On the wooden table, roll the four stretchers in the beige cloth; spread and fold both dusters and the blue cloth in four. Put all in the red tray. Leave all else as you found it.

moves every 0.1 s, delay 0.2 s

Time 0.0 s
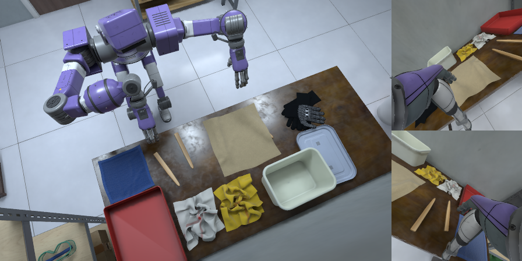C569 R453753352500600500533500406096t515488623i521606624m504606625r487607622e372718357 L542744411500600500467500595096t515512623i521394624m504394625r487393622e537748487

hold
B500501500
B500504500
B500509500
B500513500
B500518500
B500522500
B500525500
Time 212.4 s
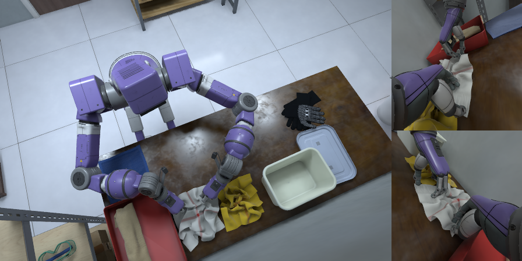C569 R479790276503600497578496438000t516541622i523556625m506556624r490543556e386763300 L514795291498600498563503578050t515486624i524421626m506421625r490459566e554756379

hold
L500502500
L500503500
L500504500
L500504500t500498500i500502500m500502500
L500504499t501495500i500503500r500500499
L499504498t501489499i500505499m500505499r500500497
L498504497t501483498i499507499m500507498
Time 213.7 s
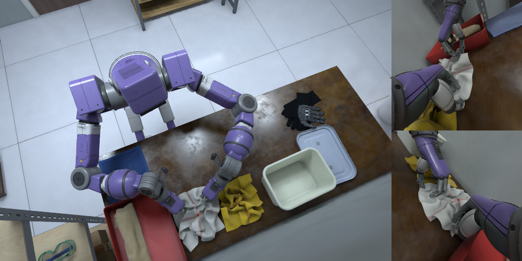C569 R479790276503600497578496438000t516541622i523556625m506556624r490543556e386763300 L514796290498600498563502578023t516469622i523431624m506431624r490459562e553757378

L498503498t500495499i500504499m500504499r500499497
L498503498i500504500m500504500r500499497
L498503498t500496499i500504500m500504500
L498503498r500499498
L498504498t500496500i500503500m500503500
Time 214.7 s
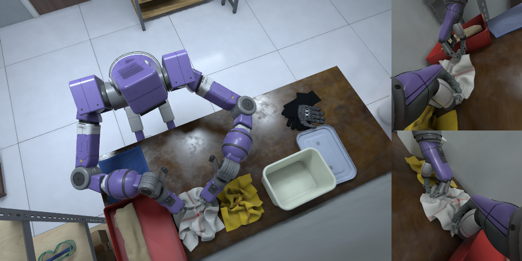C569 R479790276503600497578496438000t516541622i523556625m506556624r490543556e386763300 L512796287498600498563503578002t515459621i523443623m506441623r490457556e552758375

Lt501496499i500501500m500504499
Lt501496499
Lt501496499i500501500
Lt501495499
hold
Li500502500m500504499
Lt501495498
hold
R500499500 L500502500t501495498i499502499
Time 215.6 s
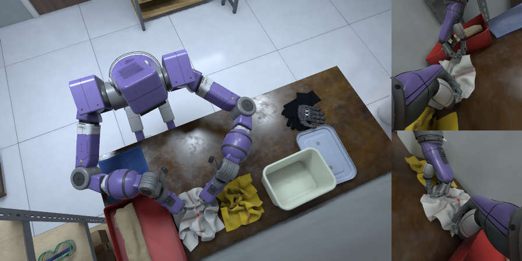C569 R479790276503600497578496438000t516541622i523556625m506556624r490543556e386763300 L511796287498600498563503578000t516456621i523446624m506443624r490457556e552758374

R500498500 L500499501500500500500m499505499
R500496500500499500500 L501494501499499500500
R500494500 L501490501
R500494500500499500500 L501488501499499500500
R500495500500498499500 L501488501500499500500
R499495500 L502488501500498500500
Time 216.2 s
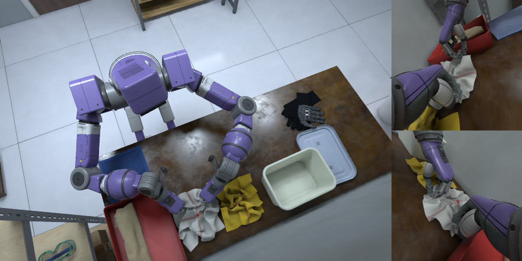C569 R479788276503600497579496439000t516541622i523556625m506556624r490543556e386762300 L511793287498600497562504579000t516456621i522446623m505445624r490457556e552757375

R499494501500499500500 L501488501
R500493501499499500500 L501488501499499500500
R500494500 L501488500499499501500
R500495500500499500500 L501490500
R500497500 L501493501500499500500
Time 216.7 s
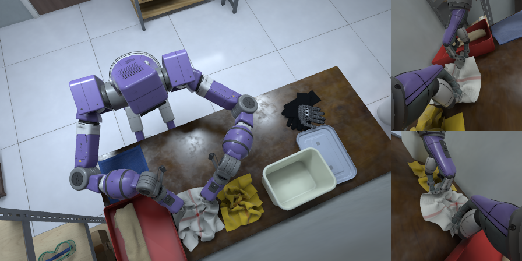C569 R479785276504600497580495441000t516541622i523556625m506556624r490543556e386761300 L512787287498600496560505580000t516456621i522446623m505445624r490457556e553754376

R500498500500499500500
hold
hold
hold
hold
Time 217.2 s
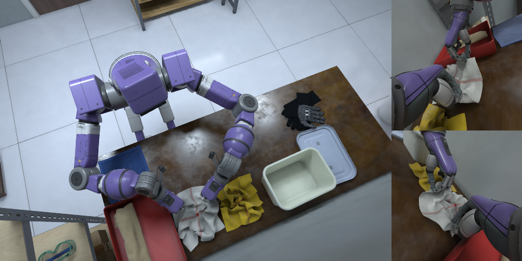C569 R479784276504600497581495442000t516541622i523556625m506556624r490543556e386760299 L512785288498600496559505581000t516456621i522446623m505445624r490457556e553754376

R500495500500500499500 L502494500499499501500
R500489500499499498500 L505488501
R501481500499498498500 L507480502498498501500
R501478500498498498500 L508476502498498502500
R501475500498498497500m500495498 L509474503497498502500
R501474500498498497500 L510474503497497502500t500495498
R501474500498497497500 L509474503497497502500
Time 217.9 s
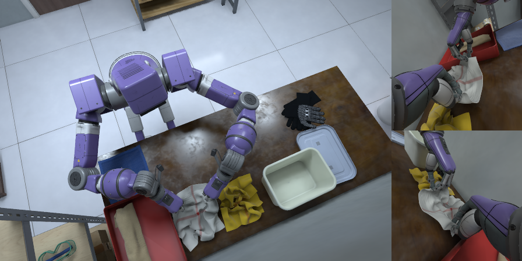C569 R479776276507600495582491444000t516541622i523557625m506556624r490543556e386757298 L515776288495600493557509582000t516456621i522446623m505445624r490457556e555751378

R501475501498497497500 L508474503498498502500e504488505
R500475501499498497500 L508474503498498502500
R500475501499498498500e500486497 L508474502497497502500
R501475500498498498500 L507474502497497502500
R501474500498498497500 L507474503497498502500
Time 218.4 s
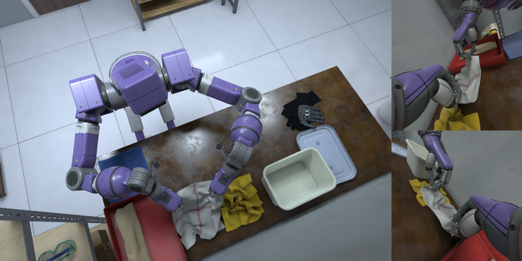C569 R480763276513599492584485447000t516541622i523557625m506556624r490543556e386751297 L520763290492599488552515584000t516456621i522446623m505445624r490457556e557746381

R501474501498499496500 L506473504497498502500
R500474502498499496500 L505474504497498502500
R500475503498499497500 L505474504496498502500
R500473504498499497500 L505474505496498502500
R500474505498499496500 L504474506497498502500
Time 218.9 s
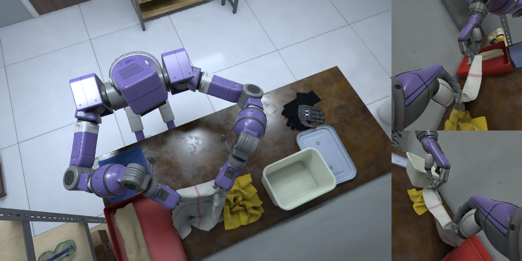C569 R480748277519597489584478451000t516541622i523557625m506556624r490543556e387746296 L523747291489597480548522585000t516456621i522446623m505445624r490457556e558742383

R500474505498499496500 L504473507497498502500
R499474505498499497500 L504474507496498502500
R499474506498499497500 L503474507496498502500
R499473506498499496500 L502474507497498502500e501490504
R499474506498500496500 L502474507497498502500e501489504
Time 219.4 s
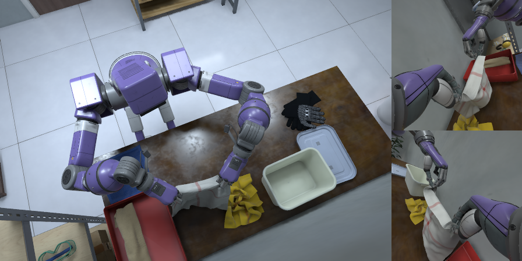C569 R480735279525596486583471453000t516541622i523557625m506556624r490543556e388740296 L525735294487596474544529585000t516456621i522446623m505445624r490457556e558738385

R500478505498500497500 L502479506497498502500
R500486504 L501486504498499501500
R500493502 L500493502
R500498500500500499500
R500500500 L500500500
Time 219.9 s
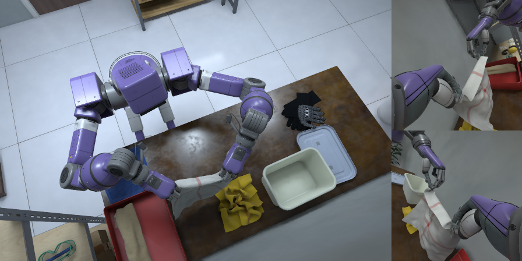C569 R480724282530594483582466454000t516541622i523557625m506556624r490543556e389735296 L525724297485594469541534585000t516456621i522446623m505445624r490457556e559735386

hold
hold
hold
hold
hold
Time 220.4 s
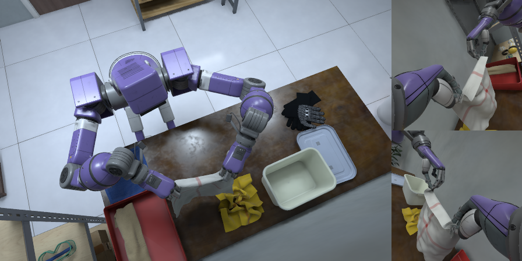C569 R480724282530594483582465454000t516541622i523557625m506556624r490543556e388736296 L525724297485594470541534585000t516456621i522446623m505445624r490457556e559735386

hold
hold
hold
hold
hold
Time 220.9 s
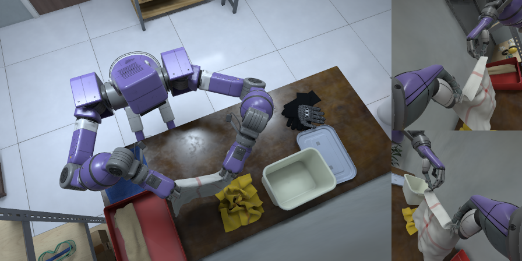C569 R480724282530594483582465454000t516541622i523557625m506556624r490543556e388736296 L525724297485594470541534585000t516456621i522446623m505445624r490457556e559735386

hold
hold
hold
hold
hold
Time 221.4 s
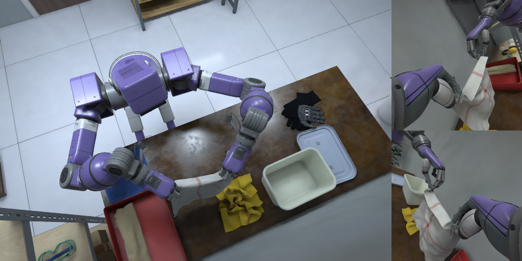C569 R480724282530594483582465454000t516541622i523557625m506556624r490543556e388736296 L525724297485594470541534585000t516456621i522446623m505445624r490457556e559735386

hold
hold
hold
hold
hold
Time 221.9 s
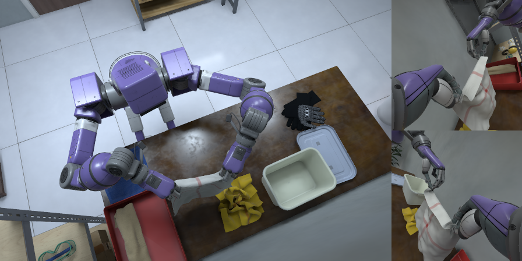C569 R480724282530594483582465454000t516541622i523557625m506556624r490543556e388736296 L525724297485594470541534585000t516456621i522446623m505445624r490457556e559735386

hold
hold
hold
hold
hold
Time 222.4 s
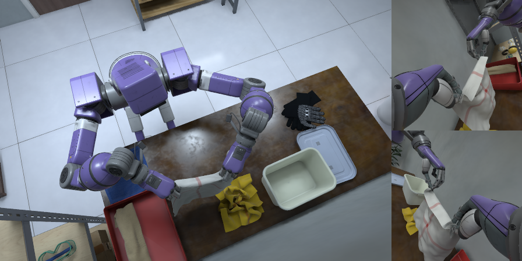C569 R480724282530594483582465454000t516541622i523557625m506556624r490543556e388736296 L525724297485594470541534585000t516456621i522446623m505445624r490457556e559735386

hold
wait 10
R500500499
R500500498 L500500498 B499501500
R499500497 L499500497 B498502500
R499500497 L499500497 B497502500
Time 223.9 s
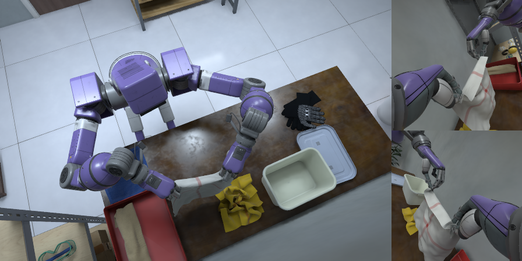C569 R480724281530594483582465454000t516541622i523557625m506556624r490543556e388736296 L525724297485594470541534585000t516456621i522446623m505445624r490457556e559735386

R498500496 L499499496 B496503500
R498500494 L498500494 B495503500
R498500493 L497500493 B494504500
R498499492 L497500492 B493505500
R497499491 L497499491 B492506500
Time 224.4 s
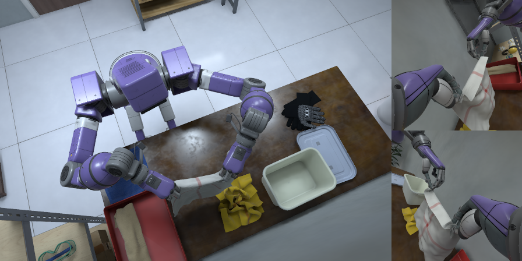C569 R480724281530594483582465454000t516541622i523557625m506556624r490543556e389736298 L525724297485594470541534585000t516456621i522446623m505445624r490457556e559735386

R497500490 L498500490 B491506500
R496500489 L497500490 B491507500
R496500489 L496500489 B490507500
R496500488 L496500487 B490508500
R496500487 L496500486 B489508500
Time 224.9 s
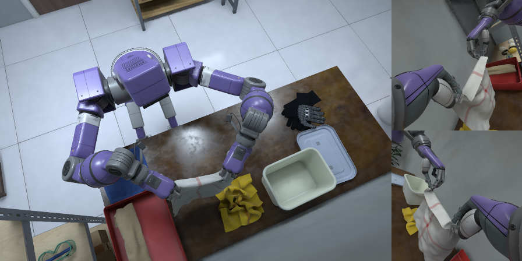C569 R480724281530594483582465454000t516541622i523557625m506556624r490543556e389736304 L525724297485594470541534585000t516456621i522446623m505445624r490457556e559734386

R496499486 L496500486 B488509500
R496500486 L496500486 B487509500
R495500486e496497500 L495499486 B487509500
R495500485 L494499485499500500500 B487509500
R495500483 L495500484 B487510500
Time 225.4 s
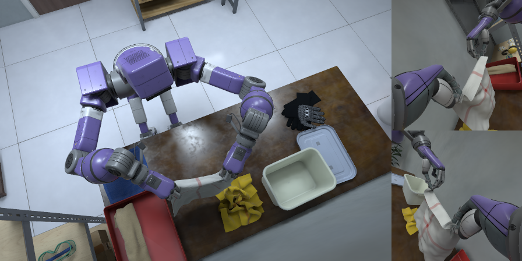C569 R480724282530594484582466454000t516541622i523557625m506556624r490543556e390736311 L525724297485594470541534585000t516456621i522446623m505445624r490457556e558733387

R495500483 L496501483 B486510500
R495500484 L495500484 B486510500
R494500483 L494500483 B485511500
R494500483 L494500483 B485511499
R496500484 L496500484e492494488 B486511499
